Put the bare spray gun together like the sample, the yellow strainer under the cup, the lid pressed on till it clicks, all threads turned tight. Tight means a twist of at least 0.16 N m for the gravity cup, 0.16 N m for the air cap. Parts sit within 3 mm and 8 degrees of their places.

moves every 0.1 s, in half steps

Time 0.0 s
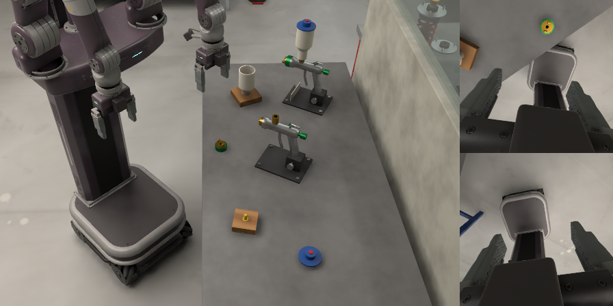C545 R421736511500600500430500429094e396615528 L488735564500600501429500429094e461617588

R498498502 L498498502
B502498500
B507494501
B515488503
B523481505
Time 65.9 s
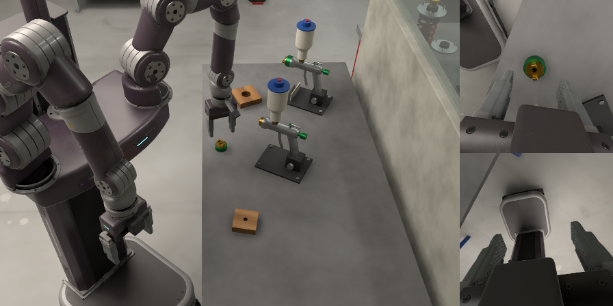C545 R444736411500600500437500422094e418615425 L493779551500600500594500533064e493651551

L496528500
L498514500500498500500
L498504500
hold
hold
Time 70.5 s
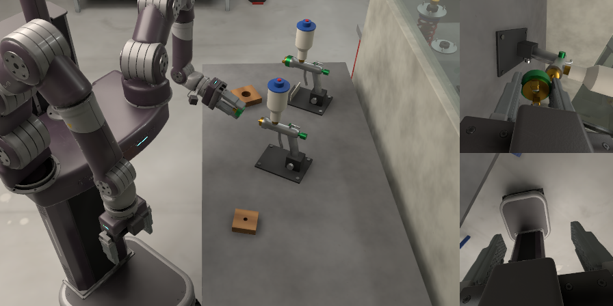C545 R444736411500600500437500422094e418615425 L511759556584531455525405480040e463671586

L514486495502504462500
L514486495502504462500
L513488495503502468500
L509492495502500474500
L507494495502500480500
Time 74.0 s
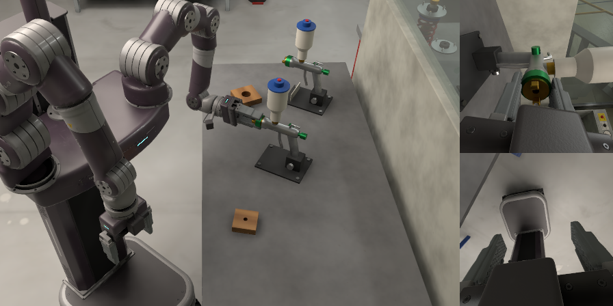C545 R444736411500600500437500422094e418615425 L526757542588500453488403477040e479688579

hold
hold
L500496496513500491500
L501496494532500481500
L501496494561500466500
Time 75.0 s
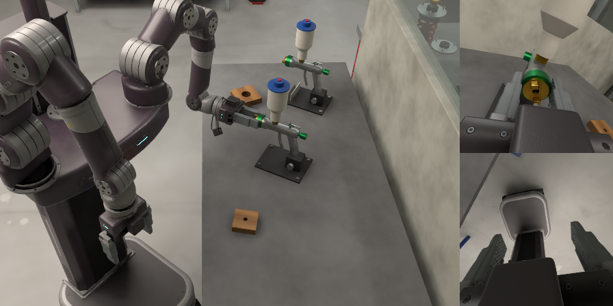C545 R444736411500600500437500422094e418615425 L526757542588500453454489412040e478688576

L500498496600500445500
L500498496599500447500
L500498496602500445500
L500498496602500445500
L500498496601500447500
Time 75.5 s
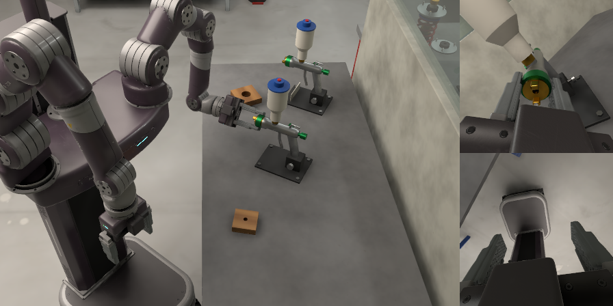C545 R444736411500600500437500422094e418615425 L526757542588500453472580447040e476688573

L500498496599500447500
L500498496600500445500
L500498498599500447500
L500496498602500445500
L500496498597500449500
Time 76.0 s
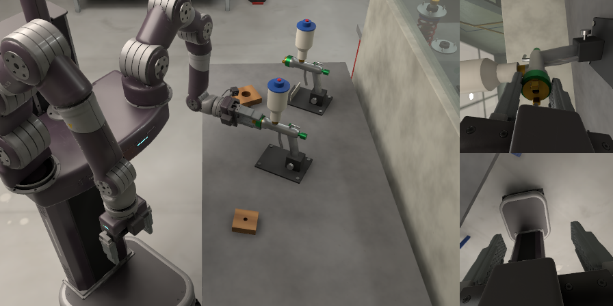C545 R444736411500600500437500422094e418615425 L526757541588500453518592534040e474688569

L498496498572500460500
L496496500547500474500
L496496500523500488500
hold
hold
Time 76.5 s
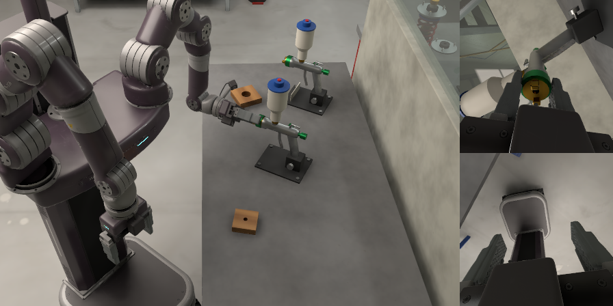C545 R444736410500600500437500422094e418615425 L526757541588500453531574559040e473687567

L496496500500500500512
hold
hold
hold
L500500500494500503500
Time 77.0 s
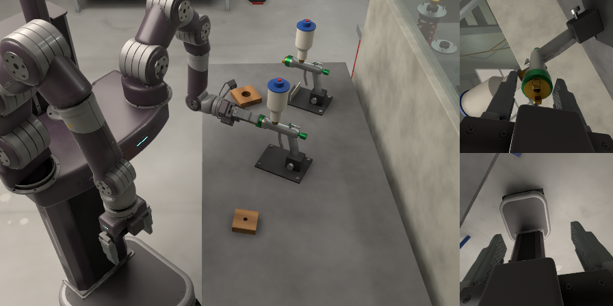C545 R444736411500600500437500422094e418615425 L525757542588500453531574559052e473687568

L500500498462500521500
L498498498428500540500
L498498498411500548500
L498498500407500550500
L498498500407500552500
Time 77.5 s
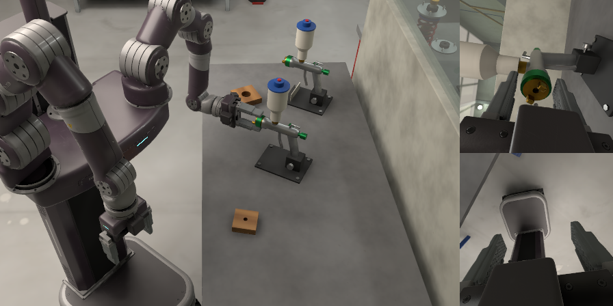C545 R444736411500600500437500422094e418615425 L526757542588500453497600494052e475688570

L498498498409500552500
L498498498409500550500
L498498498407500550500
L498498500407500550500
L498498500407500552500
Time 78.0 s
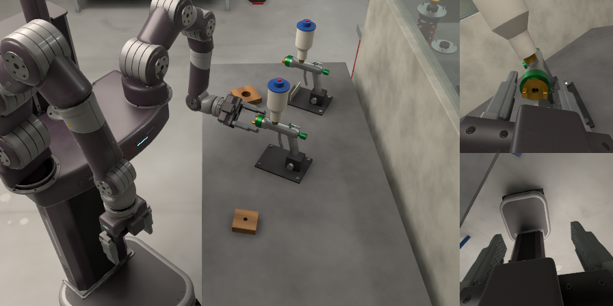C545 R444736411500600500437500422094e418615425 L525757542588500453459550423052e476688574

L498498500409500550500
L500498498409500550500
L500498498409500550500
L498498500407500552500
L498498500407500550500
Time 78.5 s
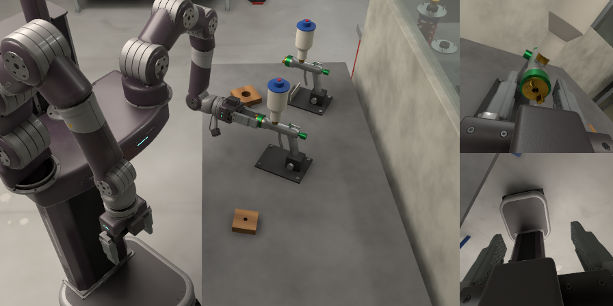C545 R444736411500600500437500422094e418615425 L525757542588500453458456421052e478688577

L498498498407500550500
L498498498407500550500
L498498500407500552500
L500498500407500552500
L500498498407500550500
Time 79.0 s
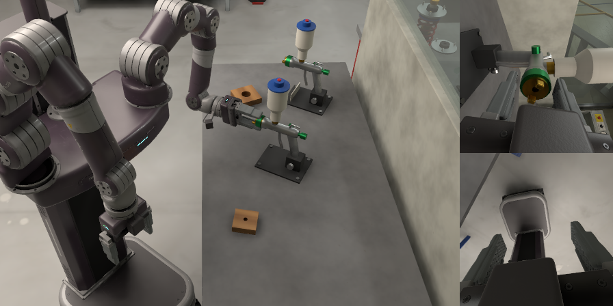C545 R444736411500600500437500422094e418615425 L526757542588500453494401488052e479688579

L498498498407500550500
L498498498409500550500
L498498500409500550500
L498498500407500552500
L498498500407500550500
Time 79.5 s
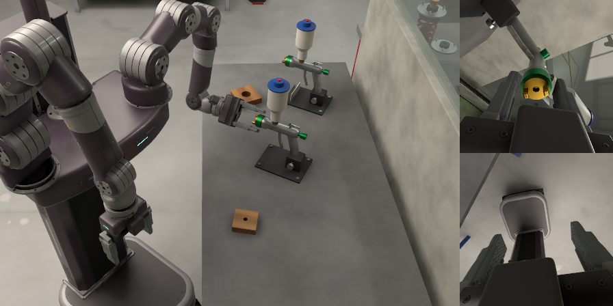C545 R444736411500600500437500422094e418615425 L525757542588500453535434566052e480688581

L500498498411498548500
L500498496432498538500
L502498496458500524500
L500498498479500510500
hold
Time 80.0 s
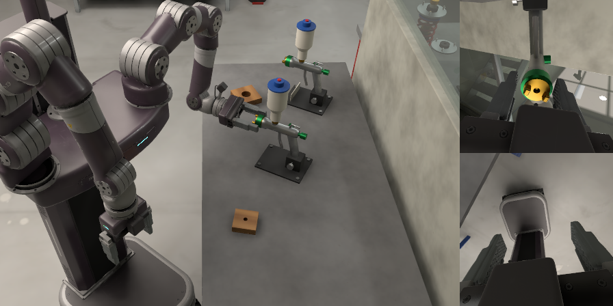C545 R444736411500600500437500422094e418615425 L526757541588500453546479587052e481689581

hold
L498498498502500500484
hold
hold
hold
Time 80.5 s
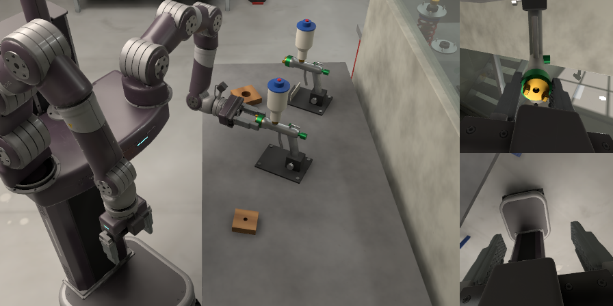C545 R444736411500600500437500422094e418615425 L526757542589500454545479587040e481688581

L498498498506500497500
L498498498538502477495
L498498498574502459500
L498498498591500450500
L498498498595500449500
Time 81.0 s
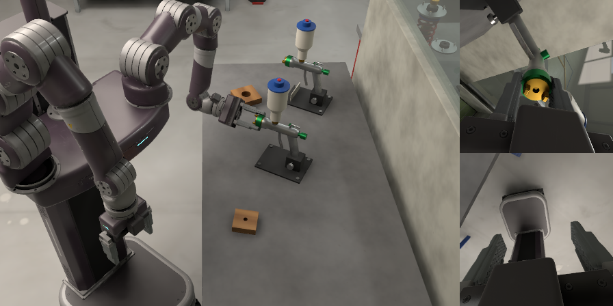C545 R444736411500600500437500422094e418615425 L526757541588500453531426560040e481689581

L498498498597500449500
L498498498597500449500
L498498498595500449500
L498498500597502449500
L498496500595502449500
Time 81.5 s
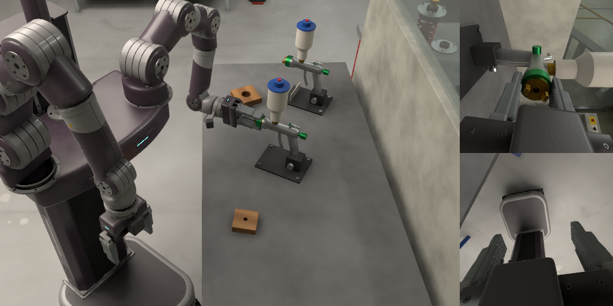C545 R444736411500600500437500422094e418615425 L526757541588500453487404476040e480688579

L498496500595500449500
L498496500595500449500
L498496500595500447500
L498496498595500447500
L498494498595500447500
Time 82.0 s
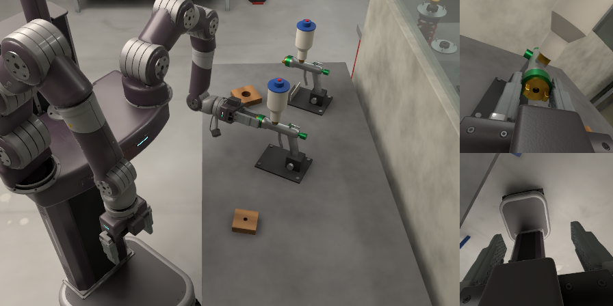C545 R444736411500600500437500422094e418615425 L526757541588500453455471415040e478688576

L498494498593500448500
L498494498595500447500
L496494498595500447500
L496494498595500447500
L496494498593502446500
